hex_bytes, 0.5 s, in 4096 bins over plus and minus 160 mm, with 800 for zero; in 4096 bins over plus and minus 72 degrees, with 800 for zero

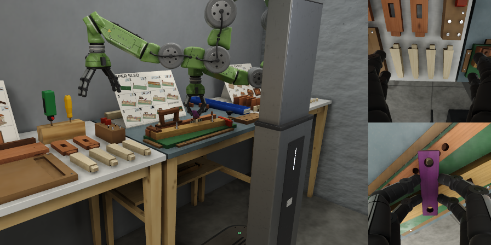R 59 343 1402, 1 100 0, 99 -1 11, 23, tips 18 -19 146, 18 19 146, -18 19 146, -18 -19 146. L -334 193 1131, 0 100 0, 73 0 69, 126, tips 18 74 147, 18 -74 147, -18 -74 147, -18 74 147. Base. Camera 436, 0 27 96, 100 -1 0

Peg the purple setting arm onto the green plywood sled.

7D481D8458147FD7E6F0480080B7F38008008008008008008007F580C800800800800800800000800800800800800800800800800800800800800800800
